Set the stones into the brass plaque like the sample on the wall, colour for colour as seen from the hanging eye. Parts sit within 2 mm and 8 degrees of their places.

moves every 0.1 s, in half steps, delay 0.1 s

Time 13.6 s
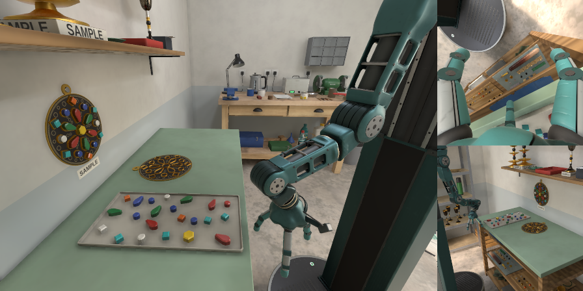C523 R541622347500600500404500471148t500416653i573542653m427542653e581538363

hold
R499500497501504503500t500506500i495497500m505497500
R498498493501510504500t500512500i490494500m510494500
R498494487502516507500t500511500i490494500m510494500
R497492482506524508500t500509500i491495500m509495500
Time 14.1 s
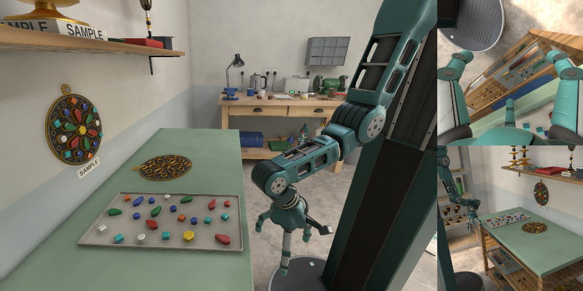C523 R541622346498600501403498476134t500425653i565538653m435538653e581538363

R497488476507534511500t500506500i491495500m509495500
R499484470506542513500t500505500i491495500m509495500
R506476464504550512500t500505500i491495500m509495500
R510468457503558509500t500507500i491495500m509495500
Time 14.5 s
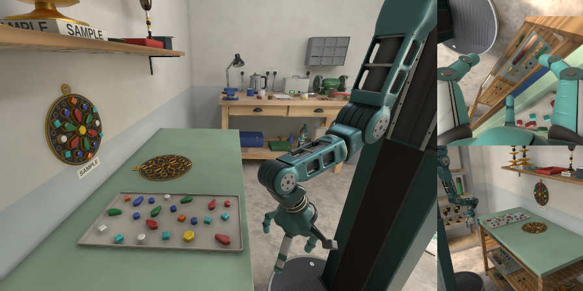C523 R540619340490599507400490502113t500433653i555532653m445532653e584539363

R517456449503562505500t500508500i491495500m509495500
R523444444501562503500t500508500i490494500m510494500
R527430437499560497500t500508500i490494500m510494500
R530418428494558494500t500508500i490494500m510494500
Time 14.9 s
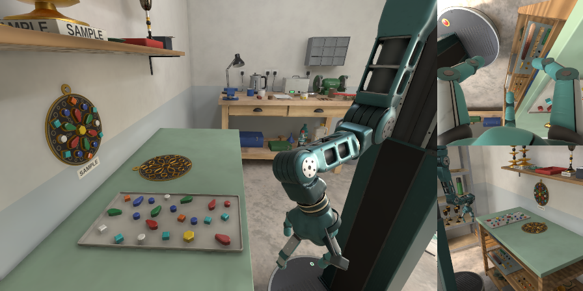C523 R544609329491599513412486545090t500442653i544525653m456525653e589539364

R533408425492550491500t500508500i490494500m510494500
R533404427491540489500t500508500i489494500m511494500
R530400428489532490500t500511500i489494500m511494500
R529398432488524492500t500512500i489494500m511494500
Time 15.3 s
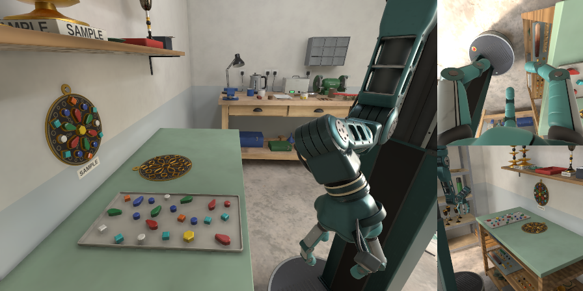C523 R552589313502600509431495573065t500452653i532518653m468518653e589539362

R531398432488518492500t500513500i495497500m505497500
R530398434486512491500t500513499i496497499m504497499
R531398432485508493500t500504499i497498499m503498499
R533398433483504494500t500507497i488493495m512493495
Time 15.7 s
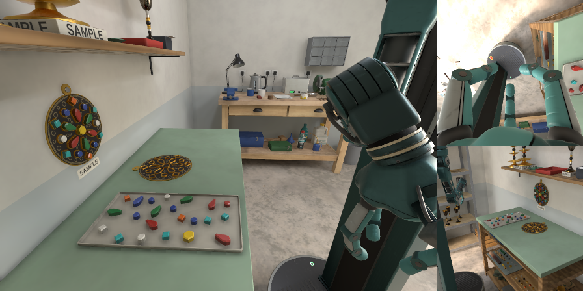C523 R558566298507600498440506580042t500468653i524514653m476514653e586538357

R534400429482498496500t500503500i499500500m501500500
R535404427480494496500
R534406423480490496500t500502501
R532408422480484497500t500502499i497499499m503499499
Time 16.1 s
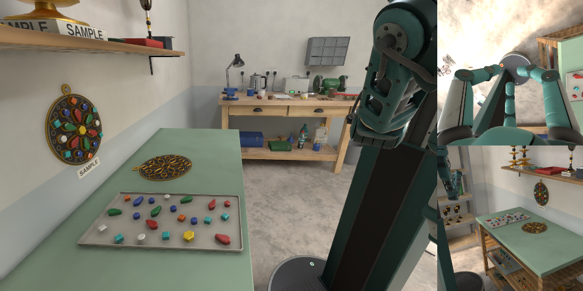C523 R566545282510598485439518577035t500471652i521512652m479512652e580535346

R531408420477480499500t500509496i487493494m513493494
R530408417477478501500t500501500i498499499m502499499
R529408419476478503500t500505499i495497498m505497498
R528408423476476503500t500496503i509505504m492505504
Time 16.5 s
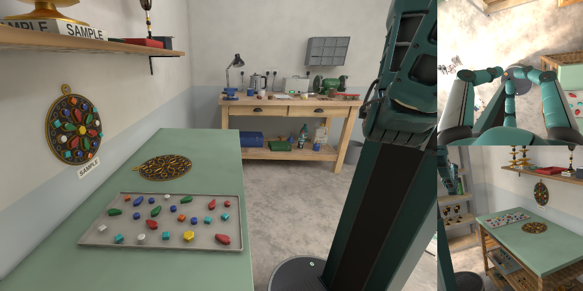C523 R573525264513595472429529564023t500476650i515509649m485509649e575527331

R526412433475476504500i507504503m493504503
R523420442477478505500
R521432454482482504500
R516444465484486503500
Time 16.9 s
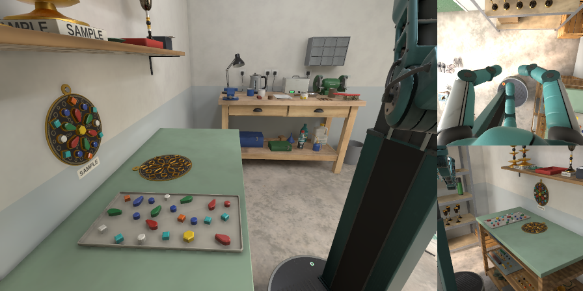C523 R578507250516590459418535545035t500474653i522513652m478513652e572516317

R512460477489490503500
R509474484493492502500
R505486491496496501500
R501494498
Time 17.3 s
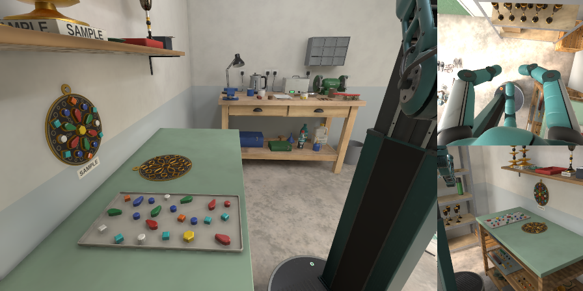C523 R581499245518587454414537536036t500473653i523513652m477513652e571510311

hold
hold
hold
B500500497
B500500491
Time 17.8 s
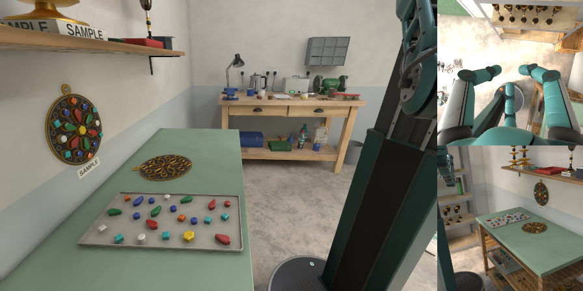C523 R581498245518587453415537536036t500473653i523513652m477513652e571510311

B500500481
B500500471
B500500462
R497500501 B500500454
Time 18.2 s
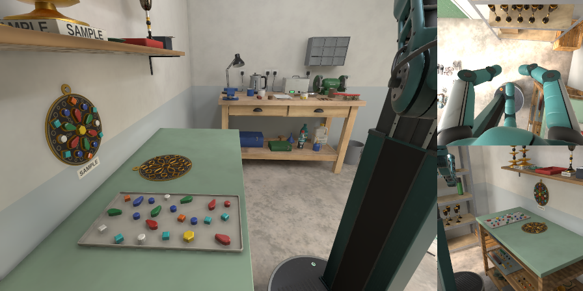C523 R575498247515587452416537541036t500473653i523513652m477513652e568510313

R497500501 B500500447
B500500440
B500500434
R499500502 B500500428
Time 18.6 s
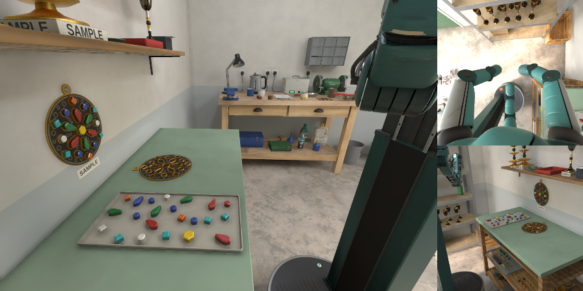C523 R555498255508587451424537553036t500473653i523513652m477513652e559510322

B500500424
B500500421
R499498502 B500500419
B500500417
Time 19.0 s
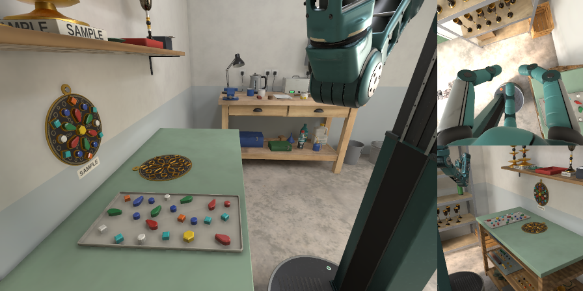C523 R529498272497587450437537569036t500473653i523513652m477513652e548510337

B500500417
B500500419
B500500421
B500500424
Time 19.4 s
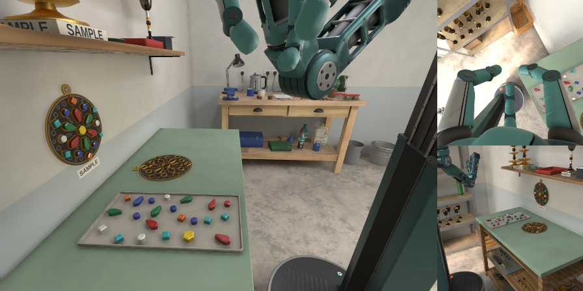C523 R507498297485587452456537582036t500473653i523513652m477513652e541510355

B500500429
B500500435
B500500441
R501500498 B500500447
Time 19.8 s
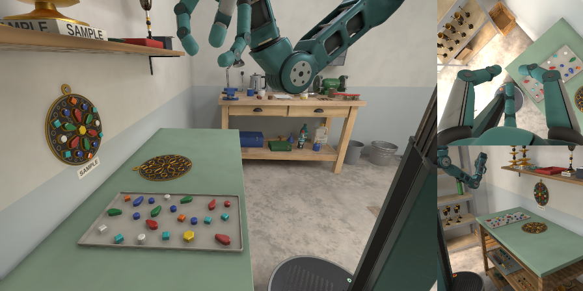C523 R493498323475587457475537589036t500473653i523513652m477513652e538510372

B500500455
B500500464
R501500498 B500500473
B500500482
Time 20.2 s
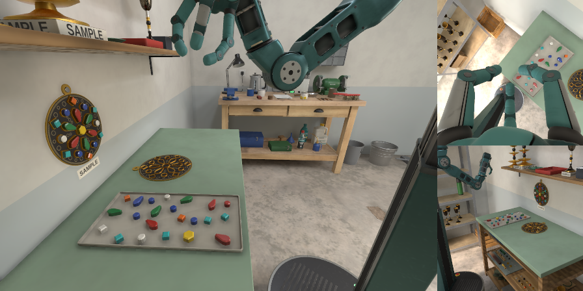C523 R486498341469587461487537592036t500473653i523513652m477513652e538510383

B500500491
R501500496 B506500498
B518500500
B534500501
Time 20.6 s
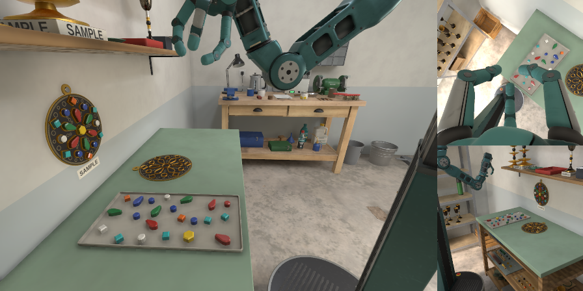C523 R485498345468587462490537592036t500473653i523513652m477513652e538510386

B547500500
B554500500
B555500500
B550500500
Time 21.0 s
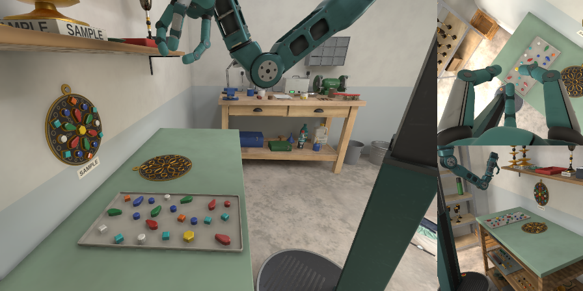C523 R472498358467587462490537592036t500473653i523513652m477513652e525510398

R506498494 B539500500
B524500500
hold
hold
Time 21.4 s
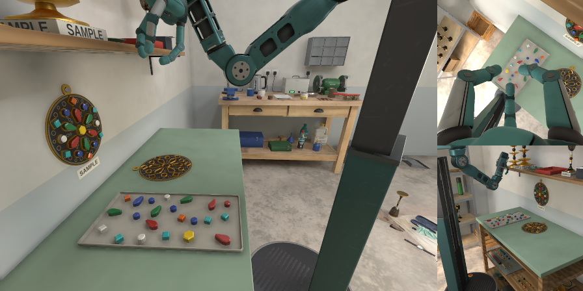C523 R458499371468587461491538592036t500473653i523513652m477513652e513510411

hold
hold
hold
hold
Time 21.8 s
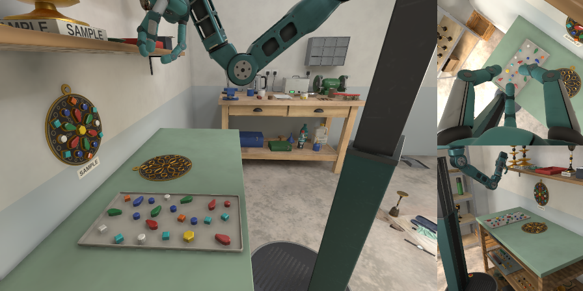C523 R460498369467587462490537592036t500473653i523513652m477513652e513510411

hold
hold
hold
R503500499
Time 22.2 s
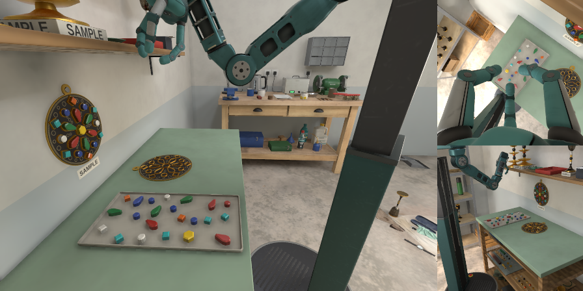C523 R459499370468587462490537592036t500473653i523513652m477513652e513510411

R500506500
R497512501e500512500
R499520502e498522499
R500528500e498530499
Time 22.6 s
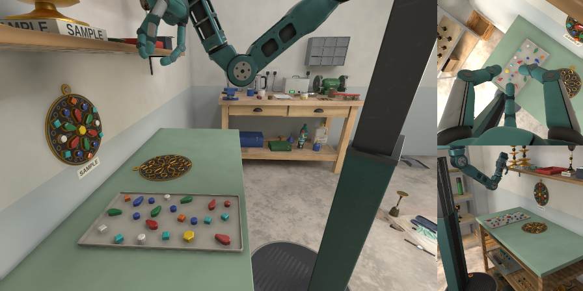C523 R459500370468587462490537592036t500473653i523513652m477513652e513511411

R500534500e498536499
R500540500e500542500
R500548500e502546501
R500554500e506550500
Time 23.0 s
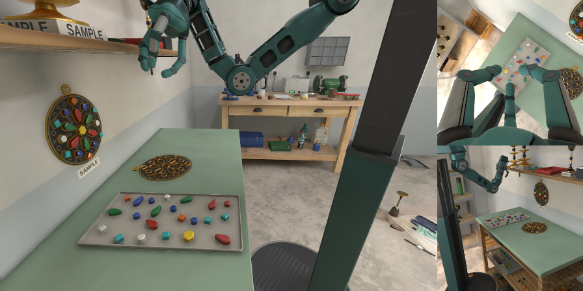C523 R459507370468587462490537592036t500473653i523513652m477513652e513519411

R500552500e506548500
R502544501e502542501
R502540501e500540500
R500536500e498538499
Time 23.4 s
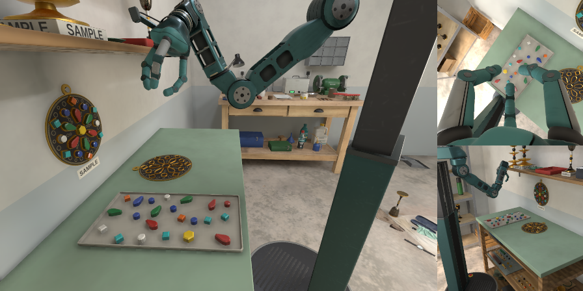C523 R459518370468587462490537592036t500473653i523513652m477513652e514529411

R500538500e498540499
R500542500e500542500
R500542500e500542500
R500542500e500542500
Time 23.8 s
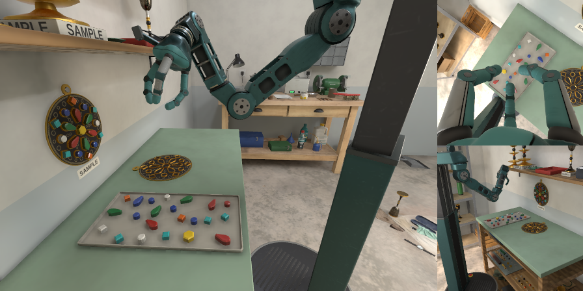C523 R459527370468587462490537592036t500473653i523513652m477513652e514538411

R500540500e500542500
R500540500e500540500
R500538500e500540500
R500538500e500540500
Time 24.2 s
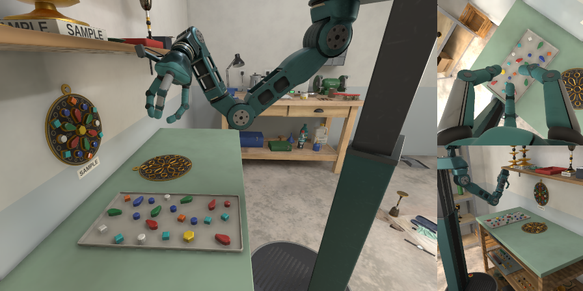C523 R459536370468587462490537592036t500473653i523513652m477513652e514547411

R500538500e500540500
R502538501e500540500
R502542501e500542500
R500546500e502544501
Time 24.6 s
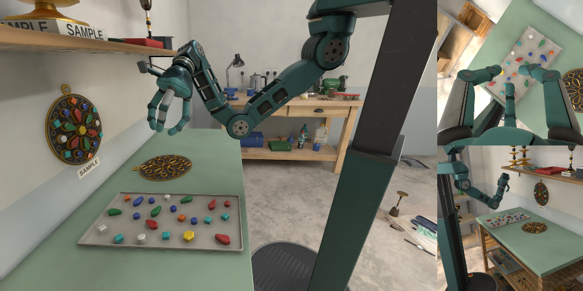C523 R459544370468587462490537592036t500473653i523513652m477513652e514555411

R500542500e500542500
R500538500e498540499
R500538500e498540499
R500542500e500542500
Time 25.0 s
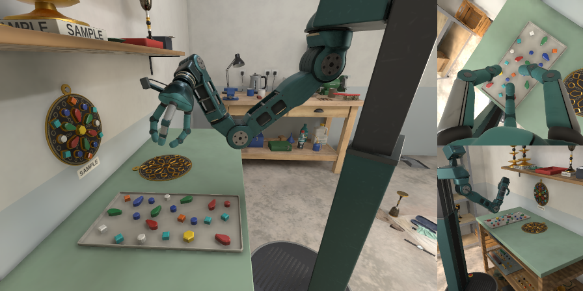C523 R460553370468587462490537592036t500473653i523513652m477513652e514564411

R500544500e502544501
R499542502e500542500
R499542502e500542500
R500540500e500542500
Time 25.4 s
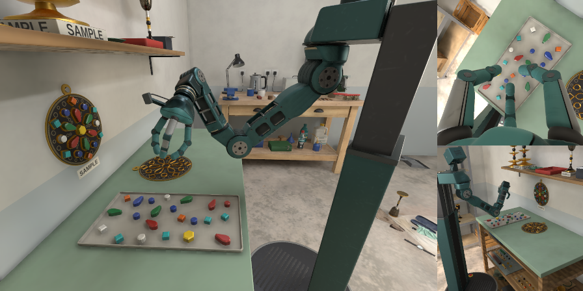C523 R459562370468587462490537592036t500473653i523513652m477513652e514573411

R500542500e500542500
R500540500e500542500
R500540500e500542500
R500538500e498540499
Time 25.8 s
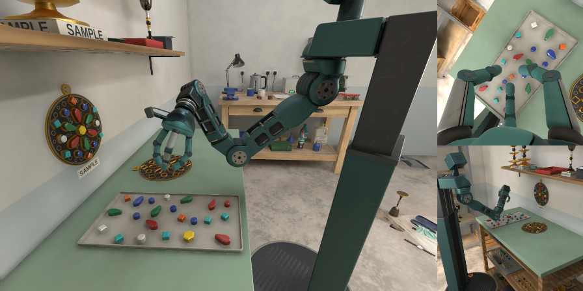C523 R459571370468587462490537592036t500473653i523513652m477513652e514582411

R500534500e496536499
R502526501e494530500
R502516501e496520499
R500508500
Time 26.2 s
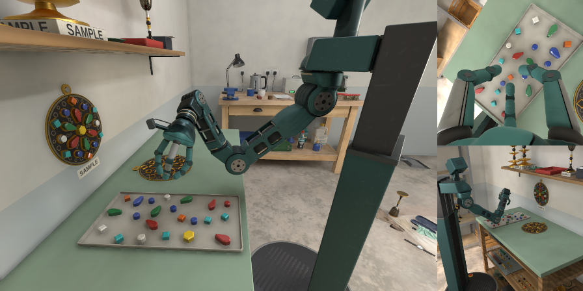C523 R459579370468587462490537592036t500473653i523513652m477513652e513590411

hold
hold
hold
R505508497499506497500
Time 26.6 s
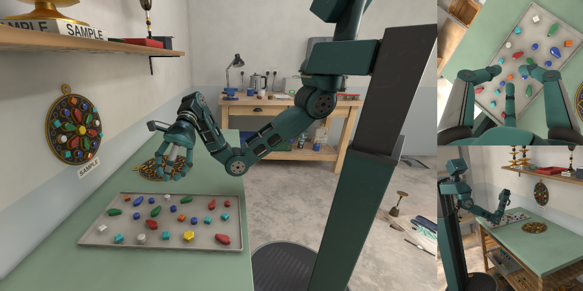C523 R459579370468587462490537592036t500473653i523513652m477513652e513591411

R512516496498514493500
R521528492498526487500
R528536490499534483500
R534546486498544480500
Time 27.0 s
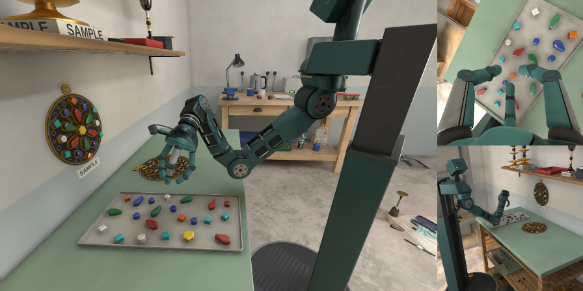C523 R462583369468588464502538592036t500473653i523513652m477513652e516594409

R539554484497550476500
R543556485496552475500
R541556484496552475500
R536558487497546478500
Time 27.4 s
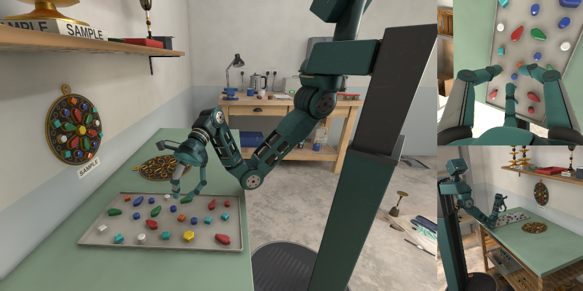C523 R470594366473592473540537584036t500473653i523513652m477513652e526603404

R528558490497538482500
R516550495499524489500
R507540498
R503526499
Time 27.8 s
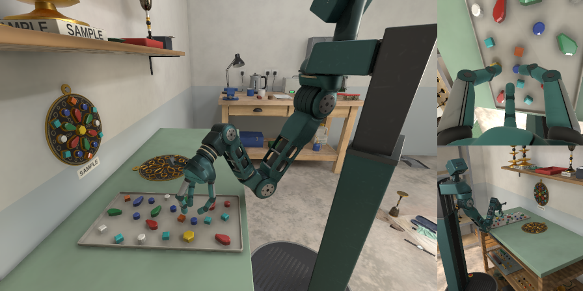C523 R476606364478595478566531568036t500473653i523513652m477513652e537610401

R500514500500500500500
R500506500
R500504500
hold
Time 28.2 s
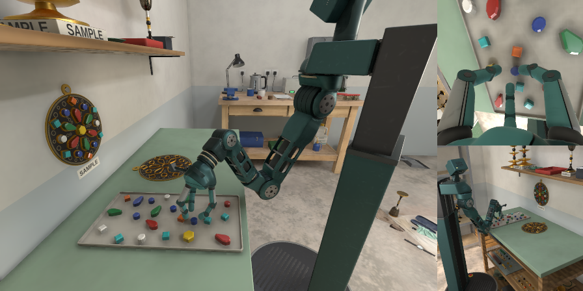C523 R477609364478595478567531568036t500473653i523513652m477513652e540611402

hold
hold
R496508499500504500500
R493516496500508500500
R494522494500508500500
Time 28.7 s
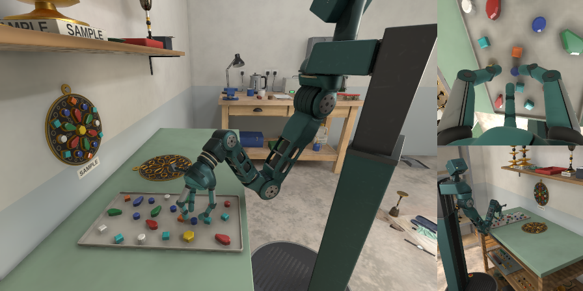C523 R476610364478595478567531567036t500473653i523513652m477513652e540612402

R493522496500506500500
R496520499
R500516500t500503500i498499500m502499500
R500510500t500506500i496498500m504498500
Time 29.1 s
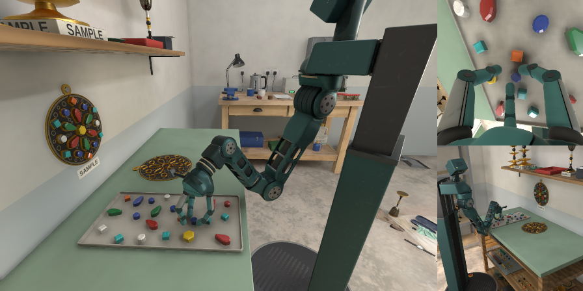C523 R475615363478595479570531564036t500473653i523513652m477513652e543613402

Ri496497500
Rt500505500i496497500m504497500
Rt500503499i497498499m503498499
Rt500506498i493496497m507496497
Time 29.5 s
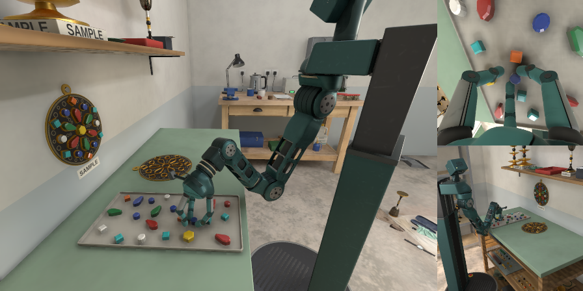C523 R475616363477595479570531564026t500479653i519511653m481511653e544613402

R500500500m507496497
Rt500504498i493496497m507496497
Rt500502499
R500494500t500496502i499500501m501500501
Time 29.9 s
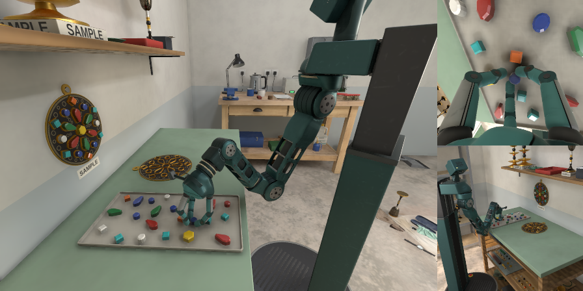C523 R475616363477595479570531564020t500485651i517510652m483510652e544613402

R499482504
R494470513500502500500
R482468528500506500500i498499500m502499500
R469472549500510500500m503498499
